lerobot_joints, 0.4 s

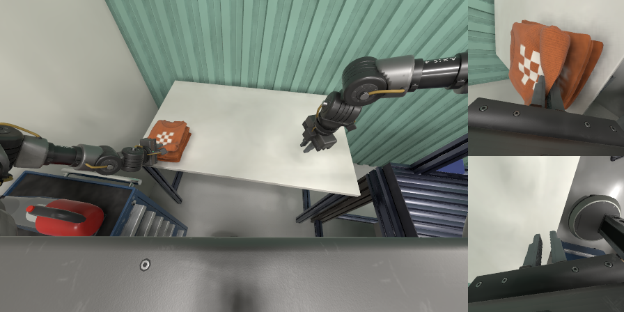R joints 104 40 -121 116 -61 -4 58, 484 -265 242, 9 7 -99, -96 -27 -11, 16. L joints 74 49 -134 96 13 -38 -165, 591 358 90, 74 -7 -67, -66 7 -74, 5. Torso joints 879. Base. Head 0 58. Camera 120 0 760, 53 0 -85, 0 -100 0
{"right_j1.pos": 103.5, "right_j2.pos": 39.5, "right_j3.pos": -120.6, "right_j4.pos": 116.3, "right_j5.pos": -60.7, "right_j6.pos": -4.2, "right_j7.pos": 57.6, "right_grip.pos": 15, "left_j1.pos": 74.2, "left_j2.pos": 48.5, "left_j3.pos": -133.7, "left_j4.pos": 95.7, "left_j5.pos": 13.1, "left_j6.pos": -38.2, "left_j7.pos": -165.4, "left_grip.pos": 5, "t1.pos": 878.8, "forward.pos": 0.0, "left.pos": 0.0, "turn_left.pos": 0.0, "pan.pos": 0.1, "tilt.pos": 57.9}

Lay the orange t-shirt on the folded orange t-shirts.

{"right_j1.pos": 103.4, "right_j2.pos": 39.5, "right_j3.pos": -120.7, "right_j4.pos": 116.2, "right_j5.pos": -60.6, "right_j6.pos": -4.3, "right_j7.pos": 57.6, "right_grip.pos": 15, "left_j1.pos": 72.7, "left_j2.pos": 49.3, "left_j3.pos": -132.0, "left_j4.pos": 96.2, "left_j5.pos": 13.4, "left_j6.pos": -38.4, "left_j7.pos": -167.1, "left_grip.pos": 4, "t1.pos": 879.9, "forward.pos": 0.0, "left.pos": 0.0, "turn_left.pos": 0.0, "pan.pos": 0.2, "tilt.pos": 57.9}
